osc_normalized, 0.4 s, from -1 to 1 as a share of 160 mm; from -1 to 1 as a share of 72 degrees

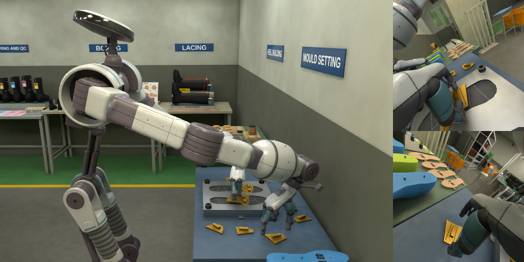R 718 -312 865, -1 0 -100, -95 -31 1, 57, tips 22 6 154, 22 113 155, 9 55 93. L 584 -77 868, -7 -14 -99, 5 99 -14, 17, tips 24 -32 133, 26 -83 135, 9 -56 79. Base. Camera 439 -1426 1547, -2 97 -26, 100 1 -1

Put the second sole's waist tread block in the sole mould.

[0.000, 0.000, 0.000, 0.000, 0.000, 0.000, 0.42, 0.013, 0.077, -0.111, 0.005, -0.089, -0.079, 0.000, 0.000, 0.000, 0.007, 0.009, -0.041, 0.000, 0.000, 0.000, 0.98, 0.000, 0.000, 0.000, 0.002, 0.005, -0.007, 0.000, 0.000, 0.000, 0.000, 0.000, 0.000]
